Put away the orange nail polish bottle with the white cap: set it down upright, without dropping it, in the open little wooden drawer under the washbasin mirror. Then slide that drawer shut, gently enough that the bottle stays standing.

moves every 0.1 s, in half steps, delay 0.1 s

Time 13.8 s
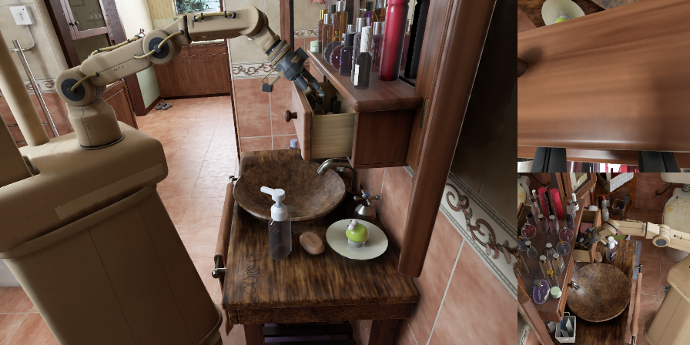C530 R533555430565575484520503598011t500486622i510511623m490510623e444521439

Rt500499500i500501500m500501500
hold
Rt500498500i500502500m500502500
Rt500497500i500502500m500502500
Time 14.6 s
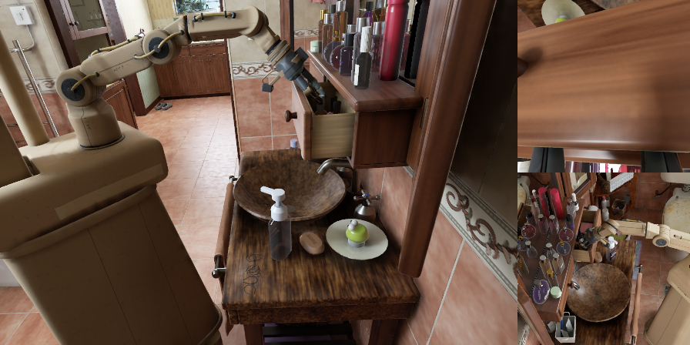C530 R533555430565575484520503598022t500480622i510517623m490516623e444521439

Rt500495500
R497490500t500498500i500502500
R493478499t500502500i500499500m500499500
R492464500501500496500t500507499i500494500m500496499
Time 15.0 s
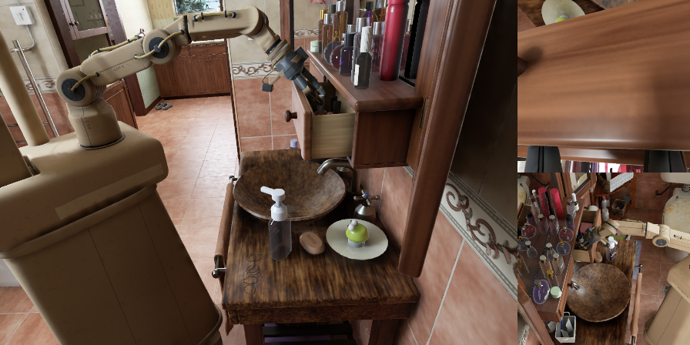C530 R533554430565575484520503598033t500474622i510524623m490520623e443521439

R492452500500502494500t500509498i500493499m500495498
R489448501498506493500i500494499
R485448502500510492500t500499501i500501501m500504501
R472460501501512490500i500502501
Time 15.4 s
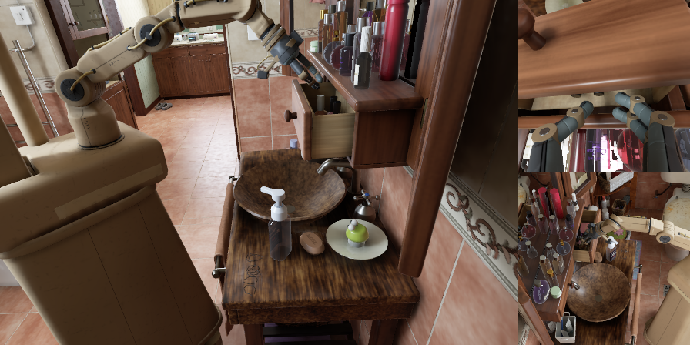C530 R530543430568571482523503597020t500482620i510518622m490516622e438510439

R455478502501512493500
R439492501501512496500
R431504502500510497500t500499500
R435526503499506499500
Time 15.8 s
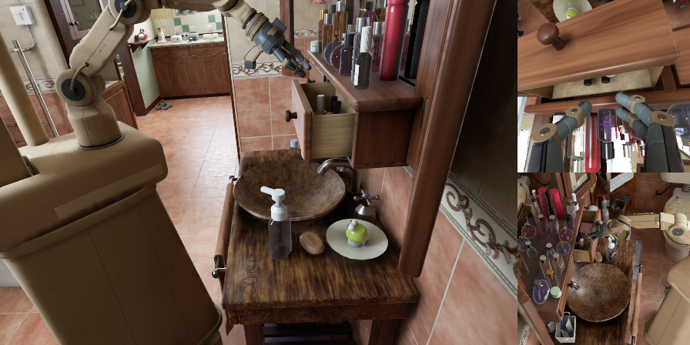C530 R521538430570568477531500595027t500479622i510520623m490521623e429498440

R446550502500504500500
R467562500
R489566501
R501556501
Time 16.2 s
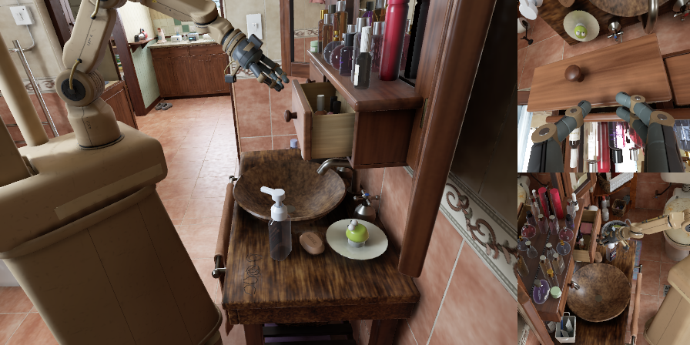C530 R509549431570566475534500594027t500478622i510520623m490521623e421492441

R504540501
R503522500
hold
hold
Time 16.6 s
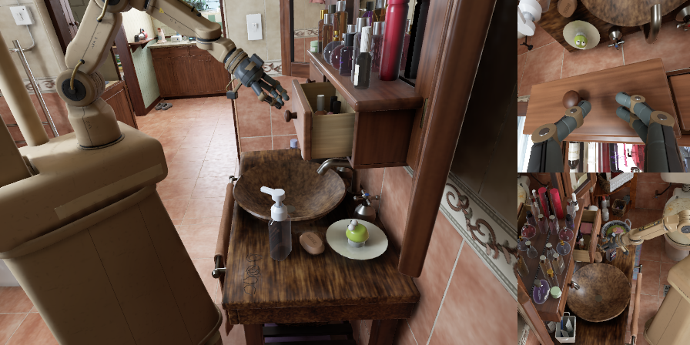C530 R510556431570567475534500594027t500478622i510520623m490521623e423493441

hold
hold
R513500501
R521502500
R527502500
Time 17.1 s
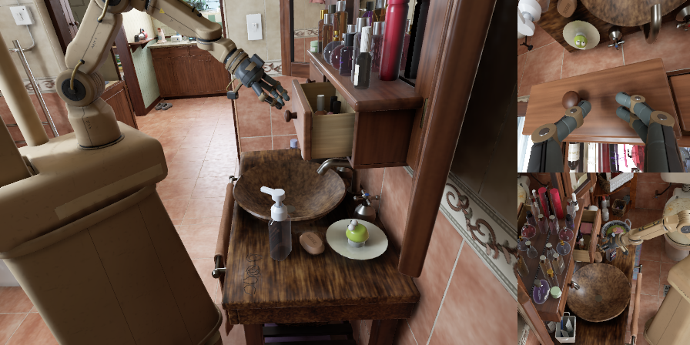C530 R511556431570567475534500594027t500478622i510520623m490521623e425495441

R530500500
R533500500
R537500501
R540500501
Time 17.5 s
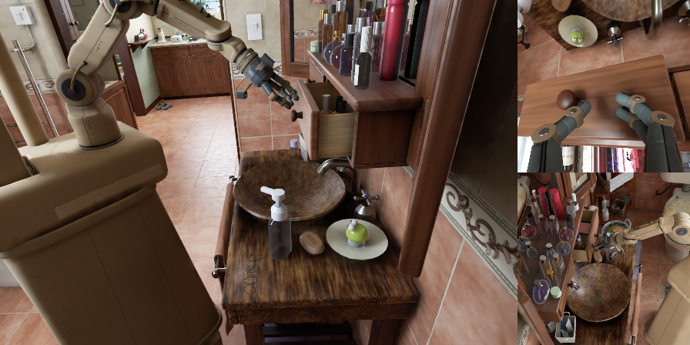C530 R517556431570567475534500594027t500478622i510520623m490520623e428498441

R538500500m500501500
R538500500
R538500500
R533500500
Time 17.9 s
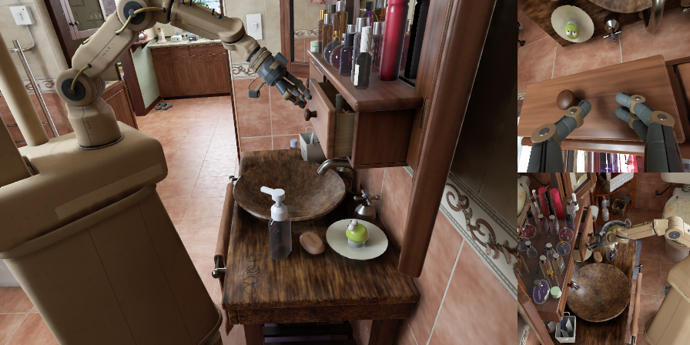C530 R525556431570567475534500594027t500478622i510520623m490520623e434504441

R527500500
R521500500
R516500501m500502501
R511500499
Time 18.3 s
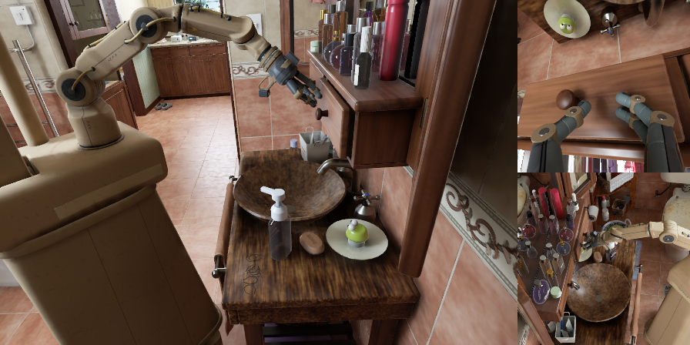C530 R530556431570567475534500594027t500478622i510520623m490520623e439511442

R510502498
R508500500m500502500
R507500501
hold
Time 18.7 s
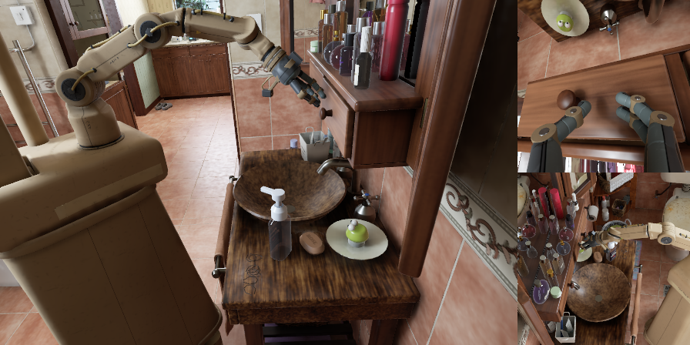C530 R532556431570567475534500594027t500478622i510520623m490521623e440513442

R504500501
R506500500
Rm500502501
R504502501
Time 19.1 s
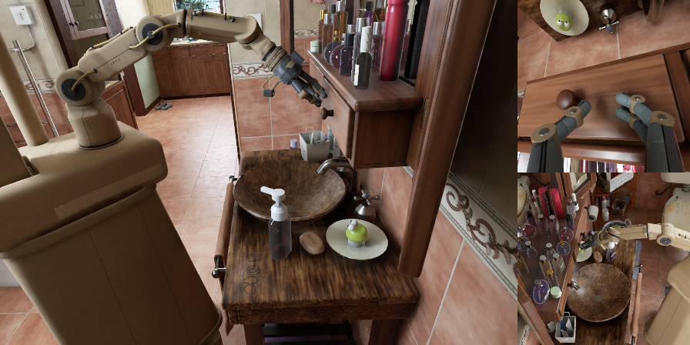C530 R533556431570567475534500594027t500478622i510520623m490521623e441515442

R504502501
R504500501
R506500500
hold
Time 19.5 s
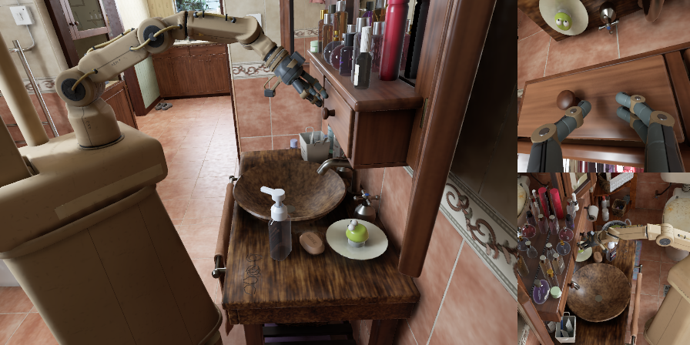C530 R534556431570567475534500594028t500478622i510520623m490521623e441515442

hold
R506500500
Rm500501500
R504502498
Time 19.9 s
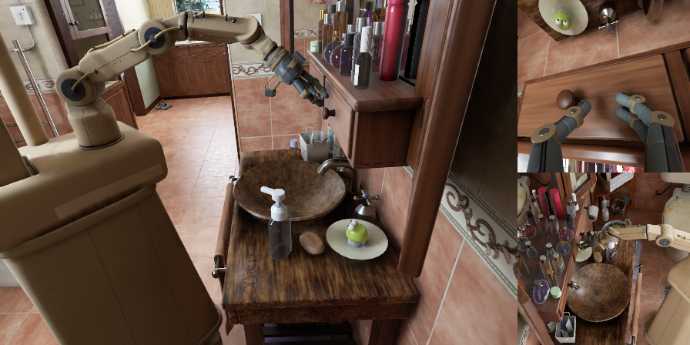C530 R534556431570567475534500594027t500478622i510520623m490520623e442517442

hold
Rm500502501
R501500499t500497500i500503500m500505501
R486498498t500491500i500509500m500512501
R466498499t500486500i500514500m500519500
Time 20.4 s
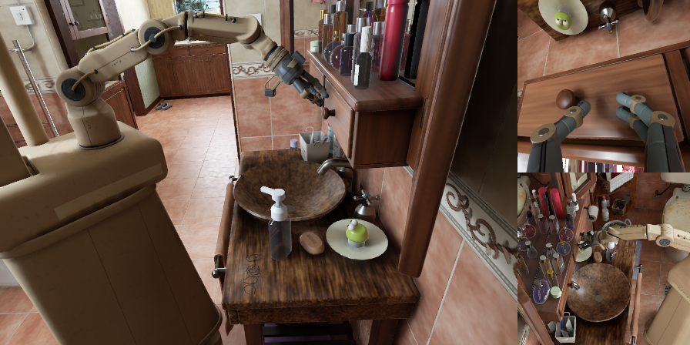C530 R533556431570567475534500594033t500476622i510523623m490524624e440513442

R445494501503498508500t500483500i500517500m500518499
R432490500505496518500t500482500i500519500m500517499
R438488497504496525500t500482500i500519500m500516500
R449488497507492531500t500483500i500519500m500517500
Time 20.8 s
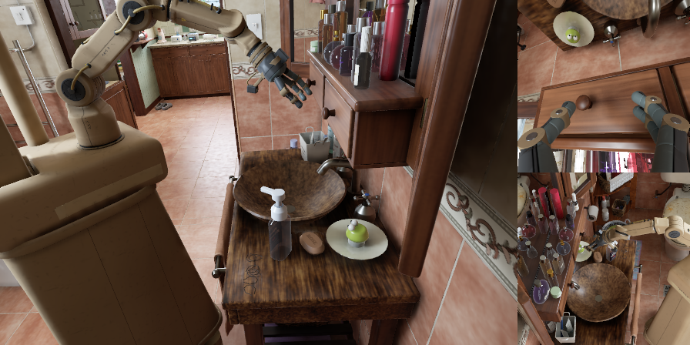C530 R519554431563575478531501595075t500455623i510544624m490545623e432501440

R457490499510490534500t500483500i500518500m500517500
R459490500509490532500i500513499
R463492502508490529500t500494500
R469492501510492525500t500496500
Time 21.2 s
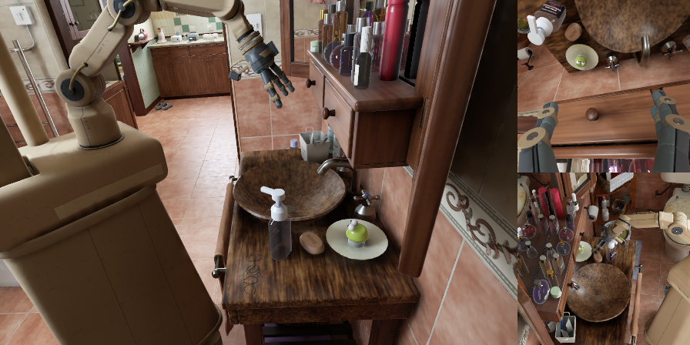C530 R510552431546588488524501597106t500439623i510562623m490562623e431500438

R477494501507494520500i500501500
R485496502505496513500
hold
hold
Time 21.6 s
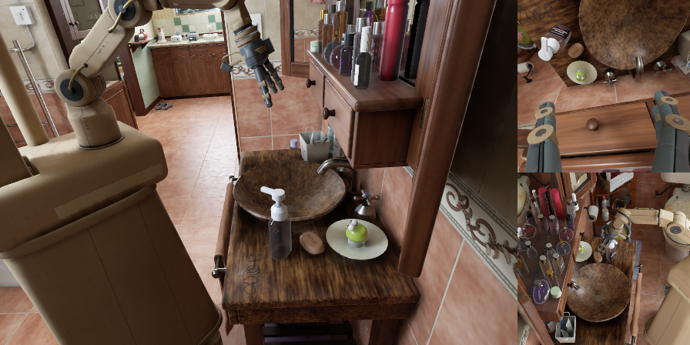C530 R506551431537592492521500598106t500436623i510563623m490562623e432501437

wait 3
R500502500
R501502499499500501500
R501500499
hold
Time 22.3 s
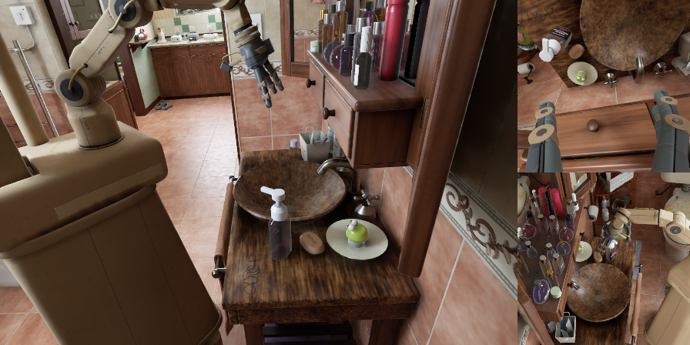C530 R506551431537593492521500598106t500436623i510563623m490562623e432501437

hold
hold
hold
hold
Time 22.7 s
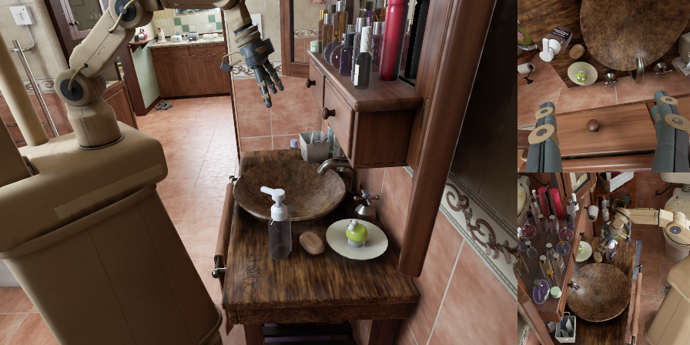C530 R506551431537593492521500598106t500436623i510563623m490562623e432501437

hold
hold
hold
hold
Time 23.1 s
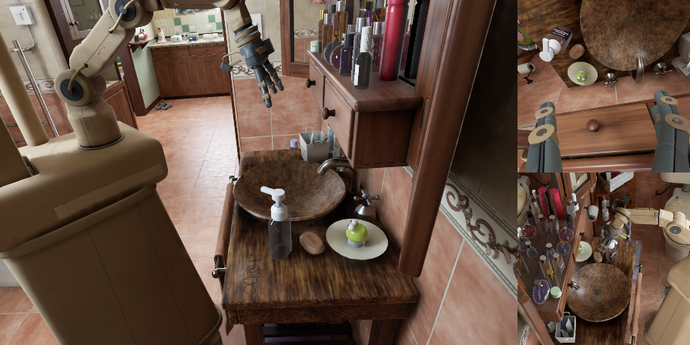C530 R506551431537593492521500598106t500436623i510563623m490562623e432501437

done
